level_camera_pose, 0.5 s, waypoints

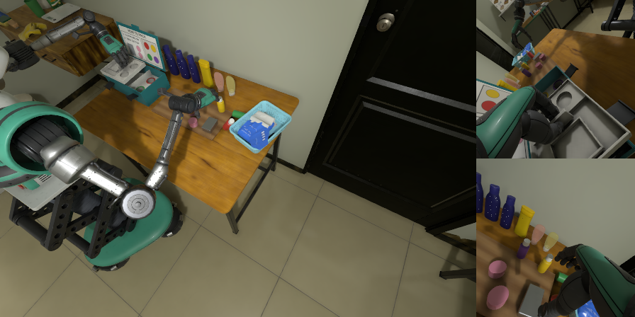R -189 665 662, -4 96 28, 50 -22 84, 85, tips 15 -4 124, 21 97 125, 4 97 125, -12 97 122, -27 94 107. L -660 684 1006, 2 100 -3, -75 3 66, 2, tips 14 -38 124, 19 -56 126, 4 -54 125, -13 -51 122, -28 -52 109. Base. Camera 1528, -6 86 51, 100 7 0
R453666415496596528550478584085t500500500i500500500m500500500r500500500l500500500 L335671502502600497425503566002t500500500i500500500m500500500r500500500l500500500 B500500500

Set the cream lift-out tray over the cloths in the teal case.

Rl499503498 L336671503506600493428509569000t501476489i501516493m500505498r501504498
